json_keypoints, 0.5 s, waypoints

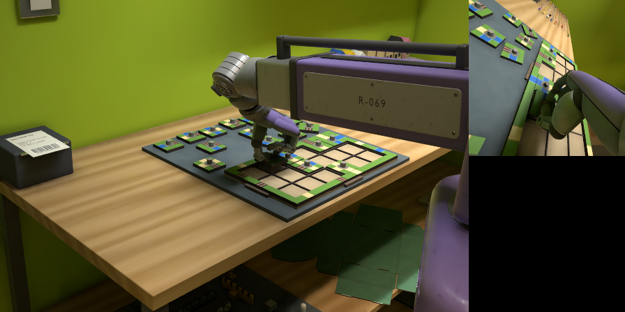R 463 -371 31, 0 0 -100, -61 -79 0, 0, tips 18 35 103, 19 58 103, 6 33 79, -8 30 71, -18 31 64. Camera 172 699 517, 30 -87 -40, -94 -35 4
{"arm": {"points": [462.6, -371.0, 151.0, 468.9, -363.2, 31.1, 456.6, -378.9, 31.0], "thumb": [18.1, 34.5, 103.5], "index": [19.4, 57.8, 103.3], "middle": [6.3, 33.2, 79.5], "ring": [-8.3, 29.5, 71.4], "little": [-17.7, 30.7, 63.8]}}

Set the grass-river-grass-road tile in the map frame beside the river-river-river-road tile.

{"arm": {"points": [463.2, -371.7, 141.9, 469.1, -363.4, 21.9, 457.0, -379.5, 21.9], "thumb": [18.1, 35.4, 102.6], "index": [19.8, 55.3, 102.1], "middle": [6.3, 33.1, 79.3], "ring": [-8.5, 29.6, 71.1], "little": [-17.1, 30.9, 64.3]}}
